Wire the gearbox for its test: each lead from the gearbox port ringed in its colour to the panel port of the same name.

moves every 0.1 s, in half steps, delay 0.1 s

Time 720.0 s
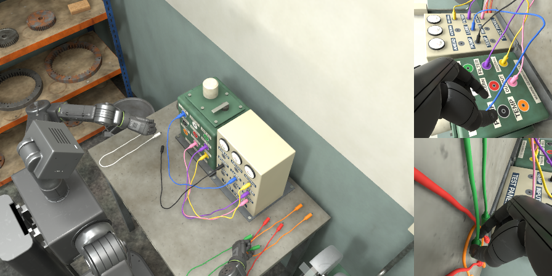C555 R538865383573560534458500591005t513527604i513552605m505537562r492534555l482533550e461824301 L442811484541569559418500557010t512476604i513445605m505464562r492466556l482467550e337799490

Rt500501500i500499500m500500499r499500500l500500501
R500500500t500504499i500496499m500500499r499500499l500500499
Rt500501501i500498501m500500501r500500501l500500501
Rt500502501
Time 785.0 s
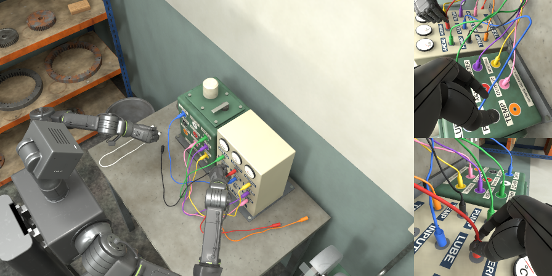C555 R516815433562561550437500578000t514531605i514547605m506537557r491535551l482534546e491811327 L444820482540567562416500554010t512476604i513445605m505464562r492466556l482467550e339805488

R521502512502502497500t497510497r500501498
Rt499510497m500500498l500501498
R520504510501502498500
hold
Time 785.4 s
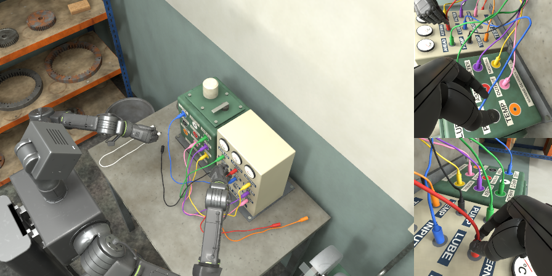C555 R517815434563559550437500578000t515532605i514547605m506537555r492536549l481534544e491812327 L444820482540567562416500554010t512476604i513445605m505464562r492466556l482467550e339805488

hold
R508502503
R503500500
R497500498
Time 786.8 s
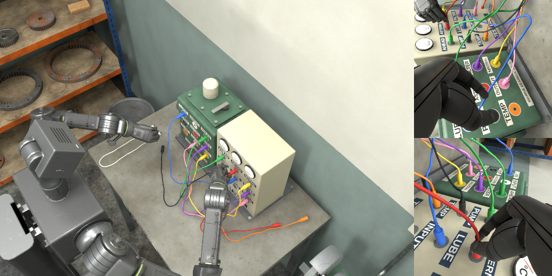C555 R516815433564559550438500578000t513531605i513547606m506537556r492535550l482534545e490812326 L444821482540567562416500554010t512476604i513445605m505464562r492466556l482467550e338805488

Rt500493500i499507500r500500503
Rm500501503r500500503l500500502
hold
Rl500500501
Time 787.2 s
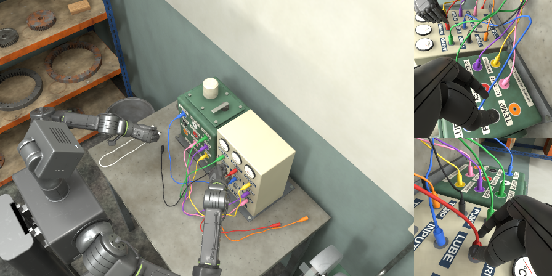C555 R516815433564559550438500578007t513525605i513553605m506537560r492535553l482534548e490812325 L444820482540567562416500554010t512476604i513445605m505464562r492466556l482467550e338805488

Rm500499501r500499501
hold
Rl500499501
Rr500500501
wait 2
R483484486l501500500e496502495 L488504516500492500500
R469472471 L475510536500482500500
R463464443500504500500 L459518559500470500500
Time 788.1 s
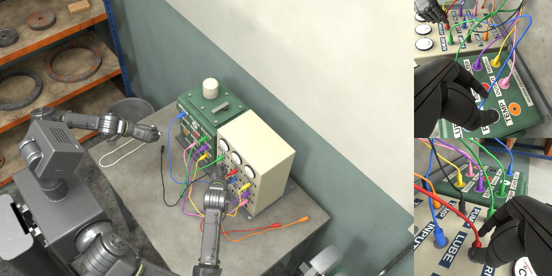C555 R515815433564559550438500578009t513524605i513555605m506537562r492534556l482533550e490812325 L444821483539567563415500553010t512476604i513445605m505464562r492466556l482467550e338805488

R471470419500510500500 L447522578501462498500e455484486
R502492400500516500500 L441526589501456498500
R532518391499522502500 L440526590502454501500
R554534385499524502500 L447524581502458501500
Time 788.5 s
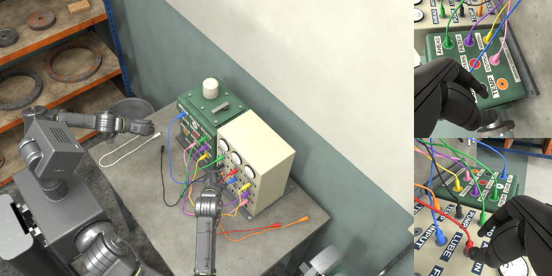C555 R511810422566558548441500581009t513524605i513554605m506537562r492534556l482533550e488809315 L436824495527567569407501537010t512476604i513445605m505464562r492466556l482467550e331802486

R564544385499526502500 L456520567502466501500
R568550390499528502500 L471512543502478501500
R573556400499526502500e465450427
R582568424497524500500e475482463
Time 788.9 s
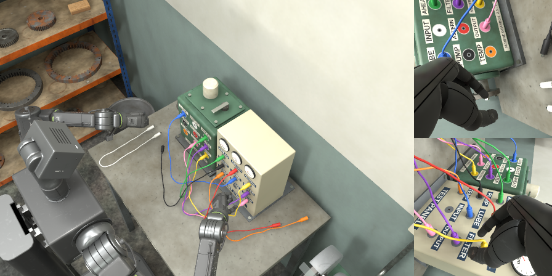C555 R521817403571559538453499589009t513524605i513554605m506537562r492534556l482533550e482800296 L429828507513567573402500517010t512476604i513445605m505464562r492466556l482467550e326800485

R590578453498520499500 L497500500500498500500
R593588491498514499500
R591594523
R587594548500504500500
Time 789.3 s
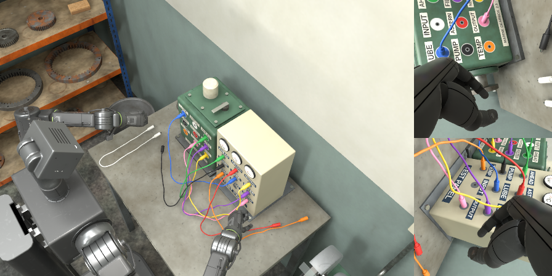C555 R535829393575560529464500593009t513524605i513554605m506537562r492534556l482533550e479800293 L428828508511567573401500515010t512476604i513445605m505464562r492466556l482467550e326800484

R580594560
R573592559
R565588550
R553578536
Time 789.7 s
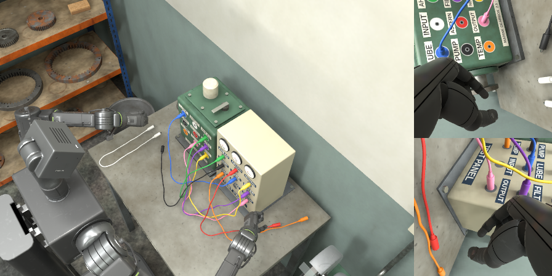C555 R550845401575560528466499594009t513524605i513554605m506537562r492534556l482533550e483810307 L428828508511567573401500515010t512476604i513445605m505464562r492466556l482467550e326800484

R539566525
R523544516
hold
hold
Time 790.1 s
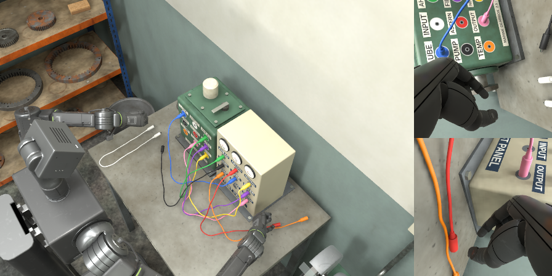C555 R557857405575560528466499594009t513524605i513554605m506537562r492534556l482533550e485815318 L428828508511567573401500515010t512476604i513445605m505464562r492466556l482467550e326800484

hold
hold
hold
R482508501
R464516500500502500500
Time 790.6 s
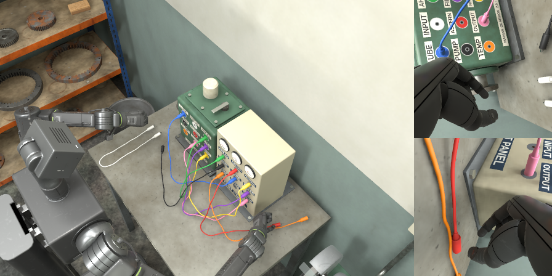C555 R558858406575560528466500594009t513524605i513554605m506537562r492534556l482533550e485815319 L428828508511567573401500515010t512476604i513445605m505464562r492466556l482467550e326800484

R448526498498504499500
R444530500
R457530500500504500500
R476528502
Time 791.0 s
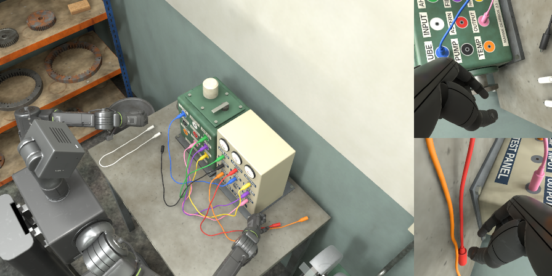C555 R551861406576560526467500594009t513524605i513554605m506537562r492534556l482533550e482818316 L428828508511567573401500515010t512476604i513445605m505464562r492466556l482467550e326800484

R497522498
R511516496
R521508493
R527502491
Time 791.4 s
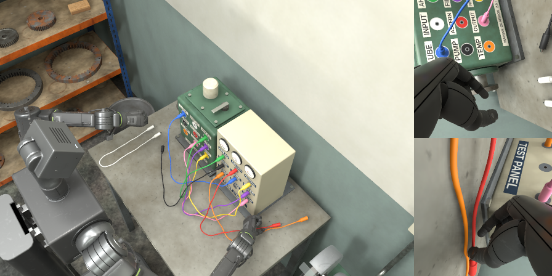C555 R549866406576560525468500595009t513524604i513554605m506537562r492534556l482533550e481819317 L428828508511567573401500515010t512476604i513445605m505464562r492466556l482467550e326800484

R533502493
R534502499
R536500505
R534500509t502498501
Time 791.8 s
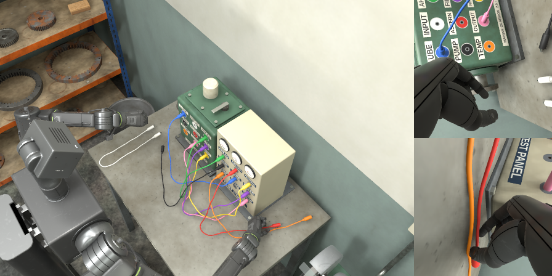C555 R554866405576560525468500595007t511525604i513554605m506537562r492534556l482533550e483818319 L428828508511567573401500515010t512476604i513445605m505464562r492466556l482467550e326800484

R524500506
Rt503498500
Rt503498500
hold
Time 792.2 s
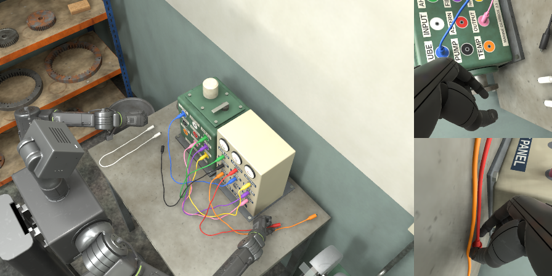C555 R558866406576560525468500595008t511525604i513554605m506537562r492534556l482533550e485817322 L428828508511567573401500515010t512476604i513445605m505464562r492466556l482467550e326800484

R500500500
Rt502501501i500497500
Rt501503500i500495500
Rt501504500i501495500
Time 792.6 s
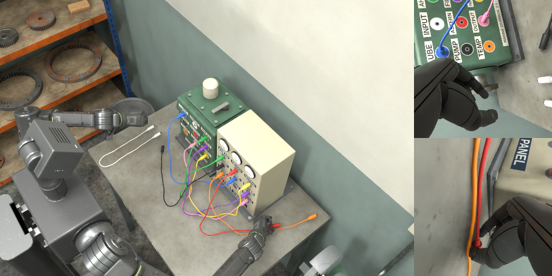C555 R559866406576560525468500595008t512525604i513554605m506537562r492534556l482533550e485817322 L428828508511567573401500515010t512476604i513445605m505464562r492466556l482467550e326800484

Rt501505500i501495500
Rt501505500i500495500
Rt502505500i501495500
Rt502503499i500497499
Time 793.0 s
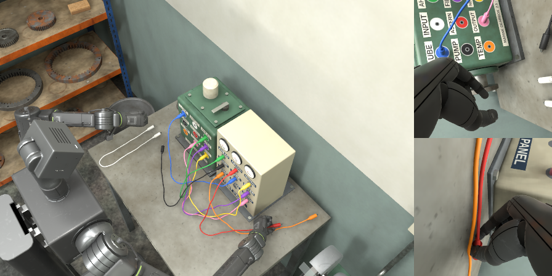C555 R559866406576560525468500595002t511527605i513548606m506536562r492534556l482533550e485817322 L428828508511567573401500515010t512476604i513445605m505464562r492466556l482467550e326800484

Rt502509498i501492498m500500499r500500499l500500499
Rt503511497i502490497m500500497r500500497l500500498
Rt502510497i501492497
R498496499t503510497i502491496m500500497l500500498
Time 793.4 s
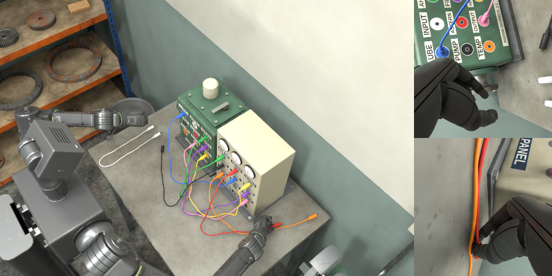C555 R559866406576560525468500595000t511530605i514545606m506537561r492534555l482533549e485817322 L428828508511567573401500515010t512476604i513445605m505464562r492466556l482467550e326800484

R497484498m500500497r500500498l501500498
R494466498t502507498i501494498r500500498
R482446494t502506499i500495499m500500498r500500498l500501498
R469436491r500501498
